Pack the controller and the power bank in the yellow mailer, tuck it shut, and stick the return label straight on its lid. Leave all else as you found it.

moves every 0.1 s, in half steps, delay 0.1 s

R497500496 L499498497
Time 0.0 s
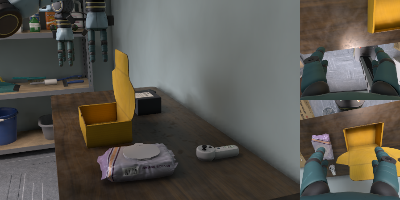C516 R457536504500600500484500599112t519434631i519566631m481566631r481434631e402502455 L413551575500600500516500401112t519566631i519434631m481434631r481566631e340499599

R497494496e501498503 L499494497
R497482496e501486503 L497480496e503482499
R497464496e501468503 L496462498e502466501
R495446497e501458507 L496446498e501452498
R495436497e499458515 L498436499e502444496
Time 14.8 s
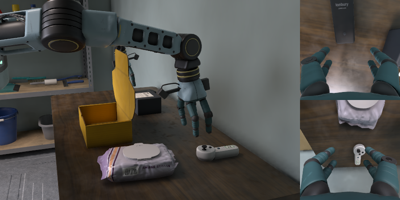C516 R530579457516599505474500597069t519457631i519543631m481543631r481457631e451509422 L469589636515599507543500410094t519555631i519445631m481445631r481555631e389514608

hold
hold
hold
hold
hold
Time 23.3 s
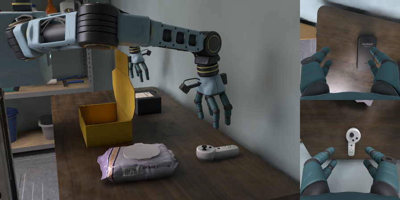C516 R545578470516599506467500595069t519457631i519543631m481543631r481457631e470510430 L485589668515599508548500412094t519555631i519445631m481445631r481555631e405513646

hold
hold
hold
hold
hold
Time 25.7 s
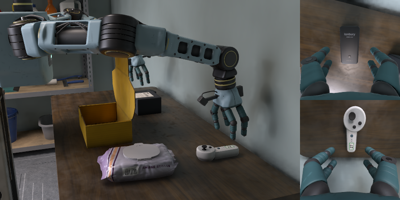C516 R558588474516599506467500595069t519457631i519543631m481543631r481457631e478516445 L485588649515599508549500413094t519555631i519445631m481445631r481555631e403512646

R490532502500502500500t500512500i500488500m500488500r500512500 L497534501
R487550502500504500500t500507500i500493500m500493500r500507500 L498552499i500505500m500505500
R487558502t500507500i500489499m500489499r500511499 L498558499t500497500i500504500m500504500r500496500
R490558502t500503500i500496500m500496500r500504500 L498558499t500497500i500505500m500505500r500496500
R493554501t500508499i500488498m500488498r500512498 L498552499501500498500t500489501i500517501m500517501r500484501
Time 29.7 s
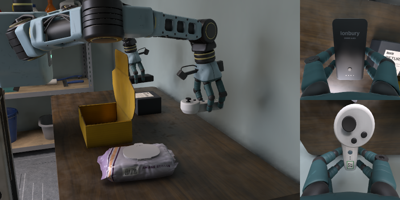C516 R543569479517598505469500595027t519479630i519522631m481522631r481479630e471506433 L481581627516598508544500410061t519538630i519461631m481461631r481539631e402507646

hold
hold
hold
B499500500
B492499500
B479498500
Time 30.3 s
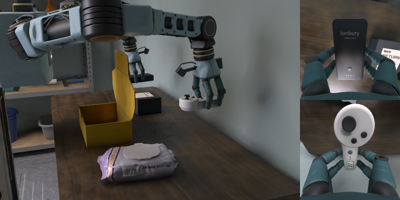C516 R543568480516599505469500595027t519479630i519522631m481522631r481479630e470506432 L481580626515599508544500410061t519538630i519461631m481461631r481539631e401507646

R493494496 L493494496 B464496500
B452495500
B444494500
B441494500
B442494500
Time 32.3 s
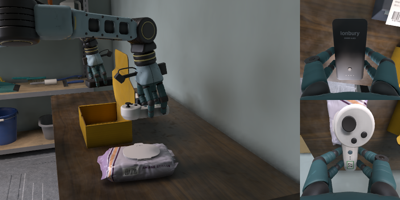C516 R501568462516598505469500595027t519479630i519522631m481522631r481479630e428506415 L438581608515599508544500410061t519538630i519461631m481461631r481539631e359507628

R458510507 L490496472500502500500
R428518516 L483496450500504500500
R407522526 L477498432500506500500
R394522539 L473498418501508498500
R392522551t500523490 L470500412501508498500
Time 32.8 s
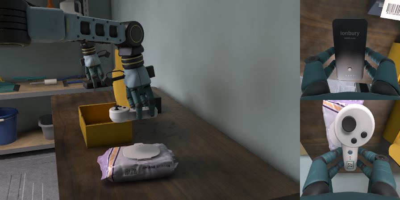C516 R486572466517598505469501595027t519479630i519522631m481522631r481479630e424507408 L435581597516598508541501409061t519538630i519461631m481461631r481539631e360506627

R400518570 L471500408498508499500
R412514582e518488525 L473502409498508499500e532488483
R428512598e533480549 L479500407498508499500t500474496r500460488e542484477
R441512607e544480571 L486496407500508500500
R454512614e549482587 L494492409500508500500
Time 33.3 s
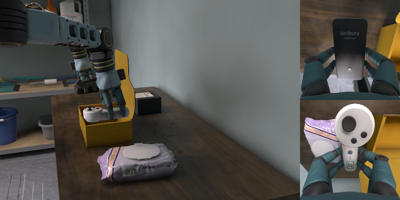C516 R469576482517598505469501595027t519479630i519522631m481522631r481479630e427505414 L430581579517598507536500407061t519538631i519461631m481461631r481539631e368504623

R464512616 L501490417498508499500
R472514618 L506488433498506499500
R477516617 L507490452498506499500
R480514598 L505492473
R486510574
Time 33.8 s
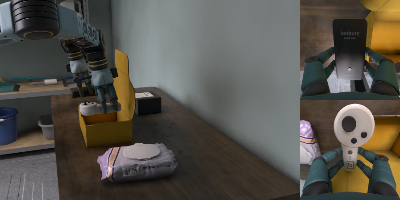C516 R462580508516599504469501595027t519479630i519522631m481522631r481479630e437503436 L431580563517598506531500405061t519538631i519461631m481461631r481539631e377502617

R492504541 L497494496
hold
R498498504
hold
hold
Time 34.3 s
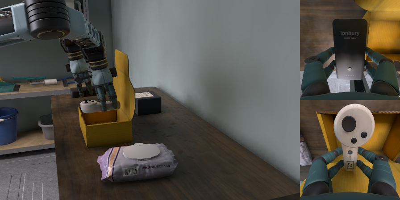C516 R461581515516598505469500595027t519479630i519522631m481522631r481479630e438504440 L431580562517598505531500405061t519538631i519461631m481461631r481539631e377502617

hold
hold
R508510502
R515526506
R517542507
R512552504
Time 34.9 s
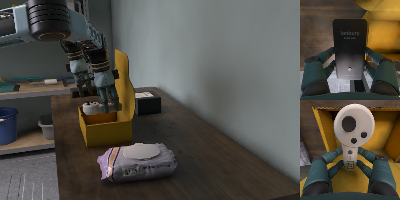C516 R463585516516599505469500595027t519479630i519522631m481522631r481479630e439506442 L431580563517598505531500405061t519538631i519461631m481461631r481539631e377502617

R506562501e507528517
R503570499e507530522
R500570500
R502562501
R502552501
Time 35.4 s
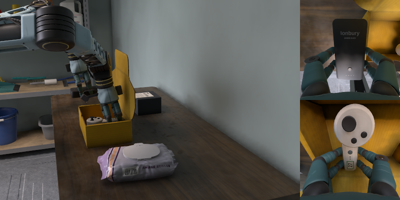C516 R465600517516599505469500595027t519479630i519522631m481522631r481479630e440513446 L431580563517598505531500405061t519538631i519461631m481461631r481539631e377502617

R503542499t500517494i500471487m500471487r500527488
R500526500t500506498i500489497m500490497r500510497
Rt500499500i500501500m500501500r500499500
Rt500497500i500503500m500503500r500497500
Rt500495500i500505500m500505500r500495500
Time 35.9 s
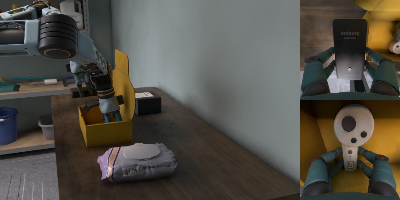C516 R465606517516599505469500595032t519476631i519524631m481525631r481476631e440516448 L431580563517598505531500405061t519538631i519461631m481461631r481539631e377502617

Rt500494500i500506500m500506500r500493500
hold
Rm500503500
Rr500499500
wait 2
R496476498
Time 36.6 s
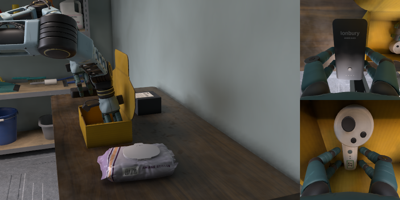C516 R465606517516599505469500595043t519471630i519530631m481530631r481470631e440516448 L431580563517598505531500405061t519538631i519461631m481461631r481539631e377502617

R496452498
R496418495
R494398490 L499496497
R499396463e486450450 L508496481
R504410432e479454428 L518498462
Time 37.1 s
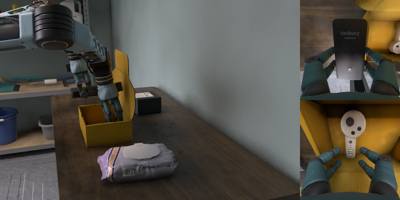C516 R465589515517598506469500595043t519470630i519530631m481530631r481470631e439508442 L432580562517598505531500405061t519538631i519461631m481461631r481539631e378502616

R511432402 L529500436
R517452387502496501500t500504500i500495500m500495500r500504500 L538500418
R517468389504480505500 L544500408
R519478404508460506500i500495500r500504500 L547500407
R519484422512444507500t500504500i500495500m500495500r500504500 L546504409
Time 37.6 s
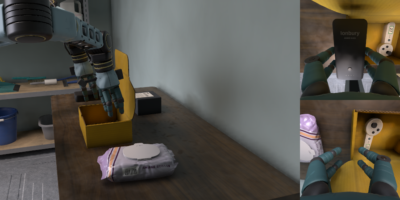C516 R469578493514598510459496591036t519474631i519526631m481526631r481473631e431505419 L441581545516598506531500405061t519538631i519461631m481461631r481539631e391503603

R522486437515434506500i500495500m500495500r500504500 L546510418
R523488449519432503500t500504500i500495500r500504500 L535530446e537520438
R526488455522430500500t500504500i500495500m500496500r500504500 L522550475
R527486462524430497500i500495500m500496500r500504500 L511566497
R529484466526430493500t500504500i500495500m500496500r500504500 L504572505
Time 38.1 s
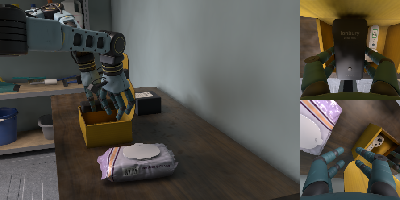C516 R475575481500595532416483552022t519480630i519519631m481520631r481479631e424512407 L448591534517598505531500405061t519538631i519461631m481461631r481539631e399508591

R533484472527432492500i500495500m500496500r500504500 L503574504
R536484474529434488500t500504500i500495500m500496500r500504500 L502570505
R538482479533434485500i500495500m500496500r500504500e513508514 L503560504
R541480486533436484500t500504500i500495500m500496500r500499500e517512520 L503548504500500500500t500480497i500531493m500532492r500469493
R543478491535438480500i500495500m500496500e528512533 L500528504t500493500i500511499m500511499r500489499
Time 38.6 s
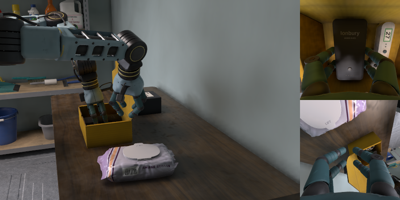C516 R484571476487585551401485500010t519485630i519512631m481514631r481483631e424515408 L450605534516599505531500405062t519539631i519461631m481461631r481539631e401516588

R545480496534442477500t500503500i500495500m500496500 Lt500501500i500499500m500499500r500501500
R538482500531452480500t500503500i500495500m500496500 Lt500503500i500497500m500497500r500503500
R530484502524464484500t500503500i500495500m500501500 L497496501t500505500i500495500m500495500r500505500
R515490501515480490500t500504500i500496500 Lt500508500i500493500m500493500r500507500
Lt500506500
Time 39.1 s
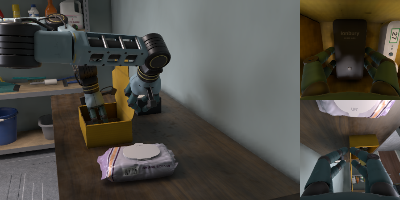C516 R491568476480576561405500470000t519490630i519505631m481513631r481481631e430518415 L449606534517598505531500405075t519546631i519455631m481455631r481545631e401517588

Rt500504500r500499500 Lt500503500i500497500m500497500r500504500
Rt500504500
hold
hold
Rt500503499i500493497m500495499r500505499
R498498504t500504500i500498499m500496500r500504500 L498500504
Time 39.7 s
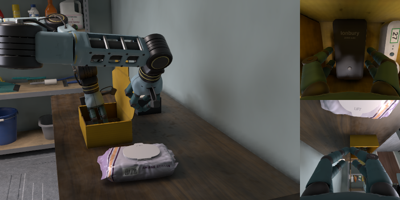C516 R491568476480576561405500469000t519493631i519506632m481513631r481481631e430518415 L449606534517598505531500405078t519547631i519453631m481453631r481547631e401518588

Rm500496500
Rm500497501r500503501
R496498503m500496500r500504500
Rt500502499i500497499m500496500r500504500
Rm500496500r500505500
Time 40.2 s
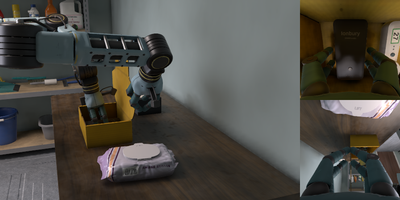C516 R491568476480576561405500469000t519494632i519507632m481507631r481487631e430518415 L449606535517598505531500405078t519547631i519453631m481453631r481547631e401518588

Rr500504500
Rr500504500 L497486501
Rr500505500 L496466500
L495436502
Rr500505500 L492408503
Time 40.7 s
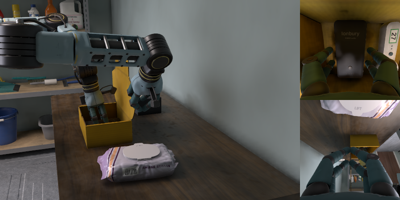C516 R491568476480576561405500470000t519494632i519507632m481505631r481491631e430518415 L449603534517598505531500405078t519547631i519453631m481453631r481547631e400515589

Rt500504498i500493497m500495498r500504498 L485394515
Rt500505498i500492497m500493497r500505497 L469398538e466436548
L455414564497496501500t500495500i500504500m500504500r500495500
L445432587493488501500
L446450594484474501500i500504500m500504500
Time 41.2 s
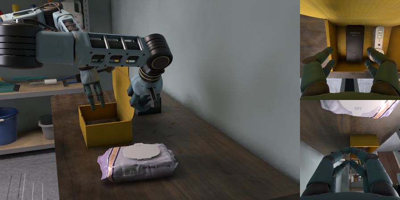C516 R491568476480576562405500469000t519495631i519507632m481504631r481492631e430518415 L443580544517598504533498406073t519544631i519455631m481455631r481544631e391502602

Rt500504498i500493497m500495498 L455462594473458499500t500495500i500504500m500504500r500495500
L464472590465446502500t500495500i500504500m500504500r500495500
Rr500504498 L474480588461440505500i500504500m500505500r500495500
Rt500503498i500494497 L481486587460438508500t500495500i500504500m500505500r500495500
L488488584459440510500t500495500i500505500m500505500r500495500
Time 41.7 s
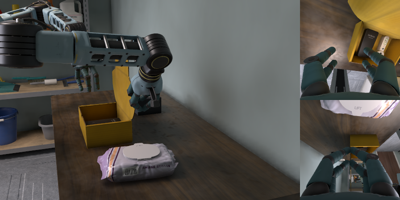C516 R491568476480576562405500470000t519494631i519507632m481504631r481492631e430518415 L436574563518597485566477429062t519538631i519460631m481461631r481538631e370505622

L496490581459440513500t500495500m500505500r500495500
L504492579461442514500t500495500i500505500m500505500r500495500
L514494573459442517500t500495500i500505500m500505500r500495500e456518520
Ri500495497 L522494566460442520500t500495500i500505500m500505500r500495500
L531492557459444522500t500495500i500505500m500505500r500495500
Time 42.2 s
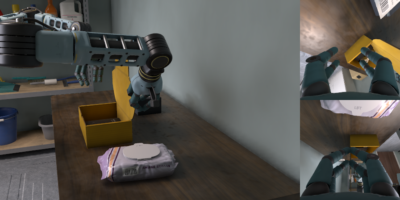C516 R491568476480576561405500470000t519494631i519507631m481504631r481491631e430518415 L437572580519591463592471475048t519530631i519466631m481467631r481532631e357511629

Rt500503499m500496498 L539490550460446524500t500495500i500505500m500505500r500495500
Rr500504498 L551488540459446526500t500495500i500506500m500505500r500495500
Rt500502499i500495498 L562486528460448529500t500494500i500506500m500506500r500495500
L563484517463454528500t500494500i500506500m500506500r500495500
L555484507470464523500t500494500i500506500m500506500r500495500
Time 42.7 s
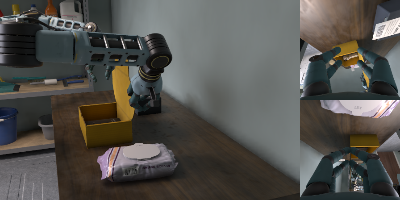C516 R491568476480577561405500470000t519494631i519507631m481504631r481491631e430518415 L448570588519582446598488517034t519523631i519473632m481474631r481525631e363514627

L538488500481476515500t500494500i500506500m500506500r500495500
Ri500496498 L519494499490488506500t500494500i500506500m500506500r500495500
Lt500494500i500506500m500506500r500495500
Rm500497498 Lt500494500i500506500m500506500r500495500
Lt500494500i500506500m500506500r500495500
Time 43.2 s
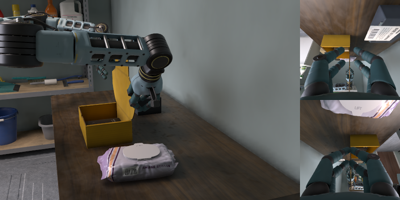C516 R491568476480576561405500470000t519494631i519507631m481504631r481491631e430518415 L455568588520577439595500531016t519514631i519481631m481482631r481519631e367515626

Rt500502499 Lt500494500i500506500m500506500r500495500
Rr500503499 Lt500494500i500506500m500506500r500495500
Lt500495500i500506500m500506500r500495500
Li500506500m500506500r500495500
Li500506500m500506500r500495500
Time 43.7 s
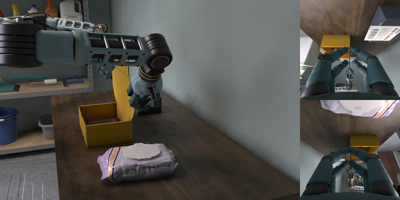C516 R491568476480576561405500470000t519494631i519507631m481504630r481491631e430518415 L455568588520577439595500531000t519505631i519490632m481491631r481511631e367515626

Li500506500r500495500
Lr500495500
Lt500496498i500506497m500505498r500495498
Lr500496498
Lt500496498i500505497r500497498
Rt500501499 Lt500496498i500507497m500506497r500496498
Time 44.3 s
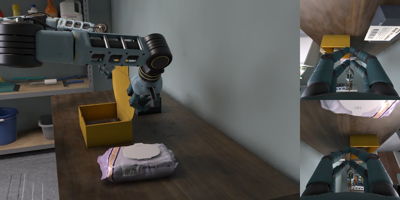C516 R491568476480576561405500470000t519494630i519507631m481504630r481491631e430518415 L455568588520577439595500531000t519505631i519493632m481495631r481508631e367515626

L498498499t500496498r500495498
R494498511 L501498489
R491498527t500502499 L506498476
R487498538 L509498466i500506498
R484498539 L511498463t500497499i500506498
R486498531 L509498466i500506497
R488498523 L505498473
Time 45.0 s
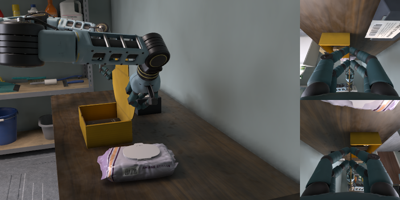C516 R489568483480577561405500469000t519493630i519507631m481504630r481491631e430517416 L457568582520577439595500531000t519505631i519493632m481495631r481508631e370515624

R488498514 L499500481500500500500t500497498m500505498r500496498
R484498505 L489500487i500505497
R471500499 L474500489
R458500494 L461502484t500496498m500503498r500497498
R448502495 L455502478t500496499i500505498m500502499
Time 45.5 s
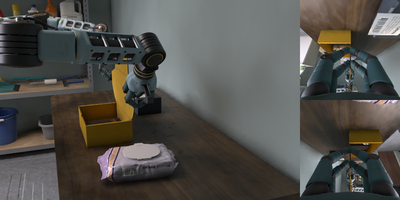C516 R485568484481576561405500470000t519493630i519507631m481504630r481491631e428517413 L454568578520577439595500531000t519505631i519493631m481497630r481507631e368514625

R445502498 L454502471m500501499r500498498e474490511
R444500507 L459500462i500505498m500500499
R444500516m500499499r500502498 L464500456r500499499
R447498524i500497498m500500499 L473498452t500497498i500505498m500499499
R453498529r500501499 L480498451r500500499
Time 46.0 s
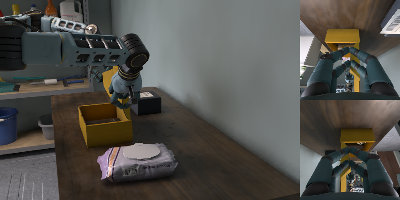C516 R474568485481577561405500470000t519493630i519507631m481503629r481492630e423518406 L446569572520577439595500531000t519505631i519492631m481497629r481507630e362513628

R463496535 L491496452m500499500
R474496536m500501500 L499496454m500499500r500501500
R484496535r500500499 L507496461t500499499i500504498
R490496531 L510496469r500501500
R502496505t500498500i500501500m500504501r500496501 L504496497t500503500i500500499m500496501r500505501
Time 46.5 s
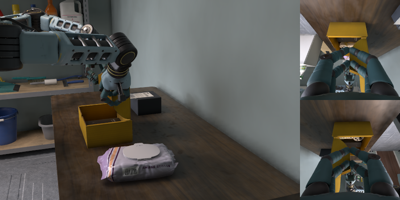C516 R468568492481577561405500470000t519494630i519507630m481505629r481492629e423517406 L446568562520577439595500531000t519505630i519492631m481494629r481507629e366511626

R509494473t500486501i500513501m500516502r500485502 L491496529t500515501i500488500m500484502r500516502
R521496439t500477501i500524501m500526501r500476502 L480496564t500524501i500477501m500474502r500525503
R530496421t500477501i500524501m500525501r500477502 L476496584t500523501i500476501m500475501r500524502
R554498431i500516500m500516500r500482500 L503498590t500514499i500484500m500484499r500518500
R582500460t500494500r500493500 L542500583m500493499r500507499
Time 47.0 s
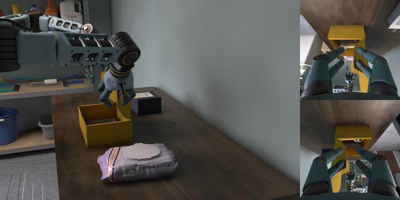C516 R474567482481576562405500470044t519469631i519530632m481530631r481469631e422518404 L444567574520576439595500531044t519530632i519471632m481469632r481532632e360513629

R603498493500508500500t500499500i500502500m500502500r500499500 L578498566502492501500i500498499m500499499r500500499
R606498517500518500500r500502500e554494574 L596496550502480501500t500499500m500501500r500497500e563494470
R568496538498520499500i500499500m500499500r500503500 L578494511500478500500
R518494552t500501500 L545494470i500501500r500498500
R477494553499504497500 L514494444501496498500m500501500
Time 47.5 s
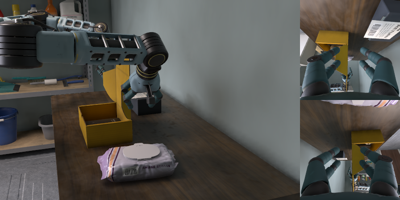C516 R492567484485576563403499477047t519468631i519531631m481532631r481468631e431517416 L460567583525577441592501539046t519531631i519469631m481468631r481532631e370513624

R462496543501496498500m500499500 L494496443501504498500m500501500r500499500
R460498533501490498500m500499500r500501500 L486498450502510496500r500499500
R460498529501484494500t500501500i500499500m500498500 L486498454503516495500m500502500r500498500
R463496532503478490500r500501500 L488496453503522490500
R464494538503472486500 L495494450505528487500
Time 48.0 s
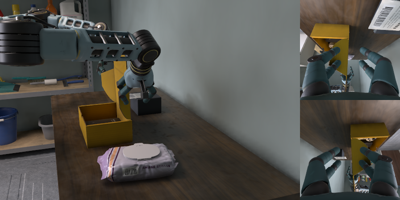C516 R484566493483577562404502472045t519469631i519531631m481530631r481469631e430517415 L459566571523577440594498534045t519530631i519469631m481470631r481531631e373512622

R470494543503468486500 L501494451506532485500
R478494545503466486500 L509494453507534486500
R483494536502472488500m500501500 L506496463506528489500
R484496521502482492500 L501496473504518493500
R477500506503492490500m500501500 L484502483506508489500
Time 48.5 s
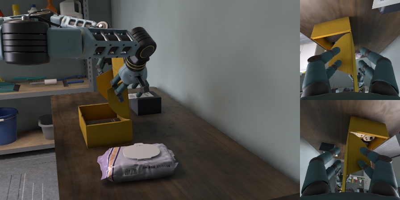C516 R479566501477578559414512451044t519470631i519530631m481529631r481469631e433517420 L460566561516578439599488511045t519530631i519470631m481471631r481530631e378513618

R467506494504498484500m500501500 L470508484507502483500m500499500
R456516488509500475500 L456518486509500475500
R451524486510500469500m500501500 L450524483509500471500m500499501
R449534485511500465500m500501500 L449534485511500467500m500499501
R448540484512500464500r500501500 L449540485512500464500
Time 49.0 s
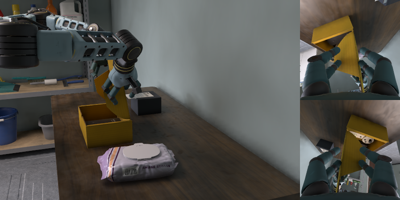C516 R471570500491577563419531450044t519470631i519530631m481530631r481469631e425518408 L452570558530578444595469507045t519530631i519470631m481470631r481531631e369512624

R449546485513500462500 L449546485513500462500e455494521
R449550485513500462500 L450548483512500459500
R452548484507496479500 L450548483507506479500
R454544485494490503500r500503500 L452544484501512507500r500498500
R462540487483486527500r500504500 L460542490497514532500m500501499r500497500
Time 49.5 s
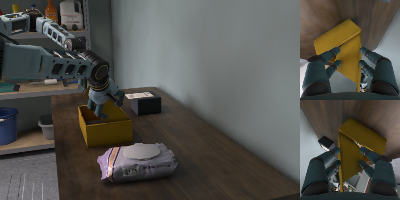C516 R460580496505574568429550451044t519470631i519530631m481531631r481468631e415522398 L441580555544574449587450502045t519530631i519470631m481469632r481532631e362512628

R470536489480486539500 L470536493493514544500
R484518492486492531500m500499500r500505499 L481518497494508533500r500496500
R498494495495500513500m500498500 L495494502496500512500r500496500
R514472494503508499500 L507472513499492497500r500496500
R526458489506514497500m500499500 L514458525497486494500
